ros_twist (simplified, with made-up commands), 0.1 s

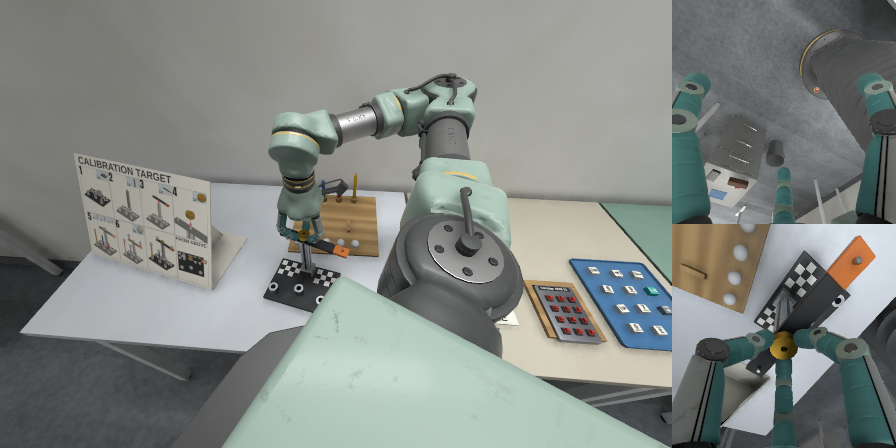R 324 -352 189, 4 1 -100, -37 93 0, 22, tips 0 -19 146, 17 9 146, -16 9 146. L 360 274 430, 0 0 -100, 0 -100 0, 142, tips 0 82 147, 71 -41 147, -71 -41 147. Base. Head -59 48. Camera 65 -68 646, 34 -57 -75, -86 -52 0

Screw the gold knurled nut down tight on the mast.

right_twist: {linear: {x: 0.006, y: 0.003, z: -0.002}, angular: {x: 0.08, y: 0.03, z: -1.94}}
right_gripper: {position: 0.008}
right_thumb: {thumb_x: 0.000, thumb_y: 0.000, thumb_z: 0.000}
right_index: {index_x: 0.000, index_y: 0.000, index_z: 0.000}
right_middle: {middle_x: 0.000, middle_y: 0.000, middle_z: 0.000}
left_twist: {linear: {x: 0.000, y: 0.000, z: 0.000}, angular: {x: 0.00, y: 0.00, z: 0.00}}
left_gripper: {position: 0.142}
left_thumb: {thumb_x: 0.000, thumb_y: 0.000, thumb_z: 0.000}
left_index: {index_x: 0.000, index_y: 0.000, index_z: 0.000}
left_middle: {middle_x: 0.000, middle_y: 0.000, middle_z: 0.000}
cmd_vel: {linear: {x: 0.000, y: 0.000}, angular: {z: 0.00}}
head: {pan: 0.00, tilt: 0.00}
